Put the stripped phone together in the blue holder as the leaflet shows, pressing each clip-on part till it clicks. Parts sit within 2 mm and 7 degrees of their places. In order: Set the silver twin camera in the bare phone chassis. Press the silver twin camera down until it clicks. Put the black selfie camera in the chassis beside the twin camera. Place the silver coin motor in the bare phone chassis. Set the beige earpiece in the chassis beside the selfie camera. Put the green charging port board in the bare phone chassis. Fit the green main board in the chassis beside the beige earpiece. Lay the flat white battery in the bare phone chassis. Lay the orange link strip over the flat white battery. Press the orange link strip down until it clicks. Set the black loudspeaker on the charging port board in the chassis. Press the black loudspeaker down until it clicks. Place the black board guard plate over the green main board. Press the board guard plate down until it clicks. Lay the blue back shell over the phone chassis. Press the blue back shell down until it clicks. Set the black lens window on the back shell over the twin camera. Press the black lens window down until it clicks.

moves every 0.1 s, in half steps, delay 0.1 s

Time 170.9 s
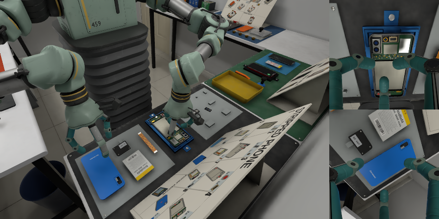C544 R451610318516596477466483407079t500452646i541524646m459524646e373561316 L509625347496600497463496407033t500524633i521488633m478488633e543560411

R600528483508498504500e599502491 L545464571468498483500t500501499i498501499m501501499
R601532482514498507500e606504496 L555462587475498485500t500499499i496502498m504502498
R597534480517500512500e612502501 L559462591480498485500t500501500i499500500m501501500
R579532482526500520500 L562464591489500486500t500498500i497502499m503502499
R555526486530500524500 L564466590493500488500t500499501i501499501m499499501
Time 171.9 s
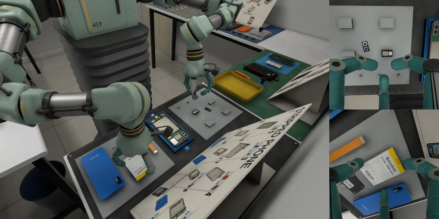C544 R478621312500600500468500405079t500452646i541524646m459524646e407559315 L533612379516596475462483409026t500521633i518489632m482490632e565551450

L559486581503500495500
L546492566501498492500
L531498547498498491500
L515500524
L505500512
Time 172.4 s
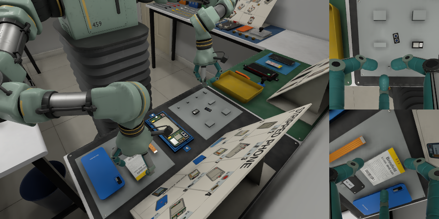C544 R478621312500600500468500405079t500452646i541524646m459524646e407559315 L544609395521595477462486409026t500521633i518489632m482490633e567547469

hold
hold
hold
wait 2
R496498501 L496496498
hold
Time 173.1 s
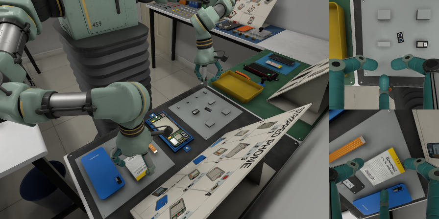C544 R478621312500600500468500405079t500452646i541524646m459524646e407559315 L545610397522595477462487409026t500521633i518489632m482490633e567547471

hold
hold
hold
R497508503
R497518503
R498524501
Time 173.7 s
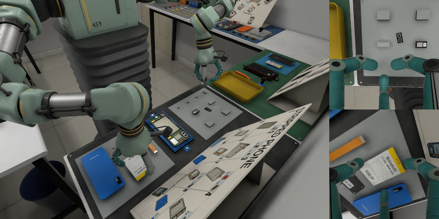C544 R478622312500600500468500405079t500452646i541524646m459524646e407560315 L545610396522595477462487409026t500521633i518489632m482490633e567547470

R498522501
R497516500
R497510500
R498504501
R498502501
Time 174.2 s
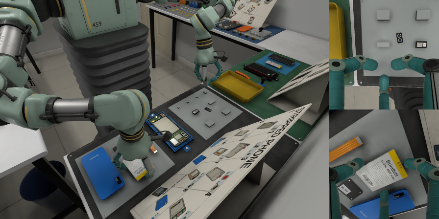C544 R478626312500600500468500405079t500452646i541524646m459524646e407562316 L545610396522595477462487409026t500521633i518489632m482490633e567547470

hold
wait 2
Rt500504500i497498500m503498500
Rt500512500i490494500m510494500
Rt500512500i490494500m510494500
Rt500501500i499499500m501499500
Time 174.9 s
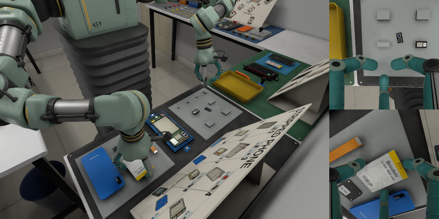C544 R478626312500600500468500405071t500457647i538522647m462522647e407563316 L545610396522595477462487409026t500521633i518489632m482490633e567547470

Rt500504499i494496499m507496499
Rt500508498i490494497m511494497
Rt500509498i489494497m511493497
Rt500509498i490494497m512493497
Ri489494497m512492497
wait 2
R498494501
R498486501
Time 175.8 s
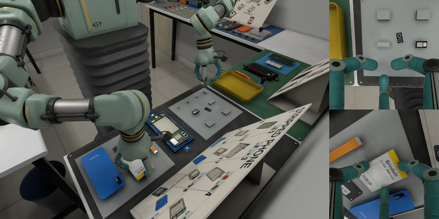C544 R478626312500600500468500405059t500463646i532518646m467520646e407562316 L545610396522595477462487409026t500521633i518489632m482490633e567547470

R498478501
R498470504499500498500
R501466514488502489500
R510464528478502479500
R523470553473502470500
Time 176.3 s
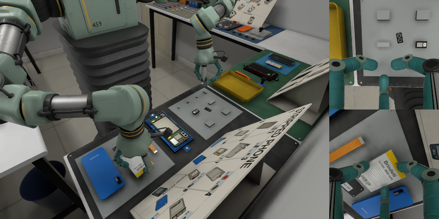C544 R478622312502600499468499405057t500462646i529517646m468521647e407560315 L545610396522595477462487409026t500521633i518489632m482490633e567547470

R536476576476502468500e503508503
R548482593484502471500e525502505
R554486601491502476500e549488506
R558492602501502489500e574484512
R558500602511502501500
